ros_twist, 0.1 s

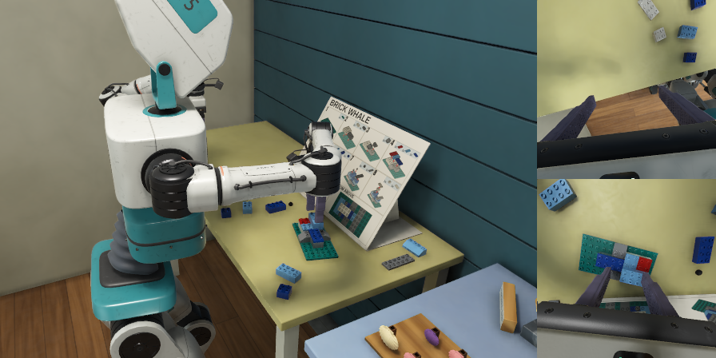R 489 17 865, 0 0 -100, 6 100 0, 62. L 220 440 973, 0 0 -100, 0 -100 0, 128. Base. Camera -36 -1030 1569, 30 84 -45, 94 -33 1

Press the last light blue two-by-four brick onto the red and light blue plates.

right_twist: {linear: {x: -0.170, y: -0.188, z: -0.011}, angular: {x: -0.01, y: 0.07, z: 0.83}}
right_gripper: {position: 0.062}
left_twist: {linear: {x: 0.000, y: 0.000, z: 0.000}, angular: {x: 0.00, y: 0.00, z: 0.00}}
left_gripper: {position: 0.128}
cmd_vel: {linear: {x: 0.000, y: 0.000}, angular: {z: 0.00}}
